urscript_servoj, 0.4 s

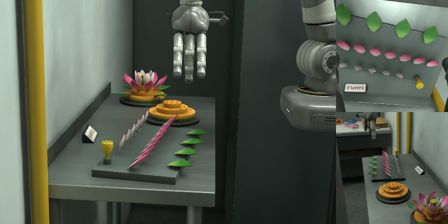R joints -20 7 9 104 -24 81 -84, 474 218 257, 0 0 -100, 0 100 0, 152, tips 0 -93 176, 30 125 157, 0 90 178, -30 125 157. Torso joints 728. Base. Camera 496 1748 527, 2 -97 -25, -100 -3 2
servoj([-0.3424, 0.1280, 0.1555, 1.8236, -0.4232, 1.4094, -1.4684])
rq_move(0)
set_thumb([0.000, -0.093, 0.176])
set_index([0.030, 0.125, 0.157])
set_middle([0.000, 0.090, 0.178])
set_ring([-0.030, 0.125, 0.157])
set_torso([0.728])
set_base([0.000, 0.000, 0.0000])

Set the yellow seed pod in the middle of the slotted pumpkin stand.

servoj([-0.3434, 0.1355, 0.1562, 1.8021, -0.4314, 1.4283, -1.4737])
rq_move(28)
set_thumb([0.000, -0.080, 0.176])
set_middle([0.000, 0.078, 0.178])
